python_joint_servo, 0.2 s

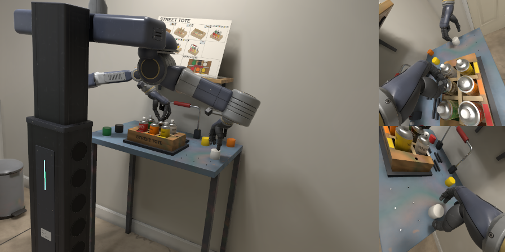R joints 84 74 -101 95 93 -49 -35, 453 -320 70, 0 0 -100, 76 65 0, 60, tips 15 9 124, 24 84 125, 6 84 126, -10 40 66, -22 39 60. L joints 31 63 -80 97 68 -61 -5, 465 -18 131, 2 -5 -100, -42 91 -6, 0, tips 17 -40 123, 23 -50 124, 5 -61 125, -10 -43 56, -22 -42 51. Torso joints 599. Base. Camera -727 -706 460, 88 39 -25, 43 -90 11
right.servo_j([1.460, 1.284, -1.764, 1.664, 1.623, -0.851, -0.611])
right.gripper.move(0.060)
right.move_thumb(0.015, 0.009, 0.124)
right.move_index(0.024, 0.084, 0.125)
right.move_middle(0.006, 0.084, 0.126)
right.move_ring(-0.010, 0.040, 0.066)
right.move_little(-0.022, 0.039, 0.060)
left.servo_j([0.549, 1.105, -1.402, 1.692, 1.183, -1.072, -0.095])
left.gripper.move(0.000)
left.move_thumb(0.017, -0.040, 0.123)
left.move_index(0.023, -0.050, 0.124)
left.move_middle(0.005, -0.061, 0.125)
left.move_ring(-0.010, -0.043, 0.056)
left.move_little(-0.022, -0.042, 0.051)
torso.move(0.599)
base.move(0.000, 0.000, 0.000)

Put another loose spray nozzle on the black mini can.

right.move_index(0.024, 0.085, 0.126)
right.move_middle(0.006, 0.085, 0.126)
left.servo_j([0.541, 1.107, -1.401, 1.684, 1.184, -1.076, -0.092])
left.move_thumb(0.016, -0.043, 0.122)
left.move_index(0.023, -0.051, 0.125)
left.move_middle(0.005, -0.057, 0.124)
left.move_little(-0.021, -0.041, 0.052)
